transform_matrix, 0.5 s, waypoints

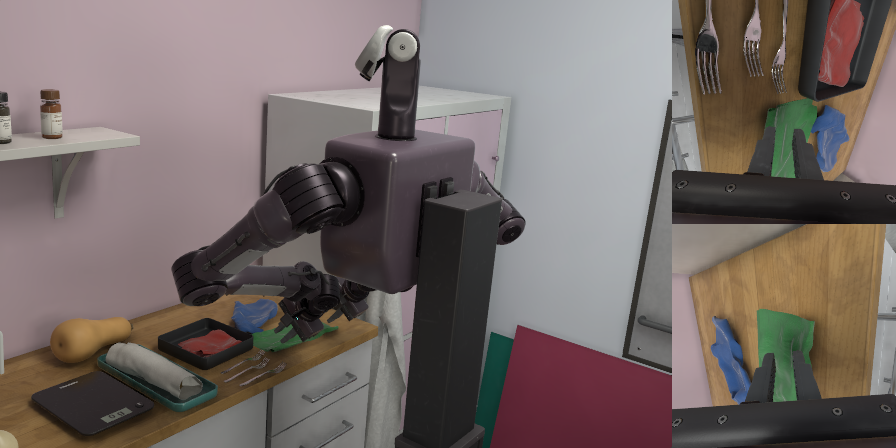R 396 -257 940, 66 -10 -74, -75 -3 -66, 18. L 395 -78 939, 66 -7 -74, 75 2 66, 18. Base. Camera -739 1156 1708, 60 -75 -27, -77 -64 6
right matrix: -0.041 -0.747 0.663 0.396 -0.994 -0.035 -0.100 -0.257 0.098 -0.664 -0.742 0.940; gripper: 0.018
left matrix: 0.031 0.747 0.664 0.395 0.997 0.021 -0.070 -0.078 -0.066 0.664 -0.745 0.939; gripper: 0.018
base: 0.000 0.000 0.000

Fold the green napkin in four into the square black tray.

right matrix: -0.041 -0.747 0.664 0.396 -0.994 -0.036 -0.102 -0.257 0.100 -0.664 -0.741 0.981
left matrix: 0.031 0.747 0.664 0.395 0.997 0.021 -0.069 -0.078 -0.065 0.664 -0.745 0.981
base: 0.000 0.000 0.001
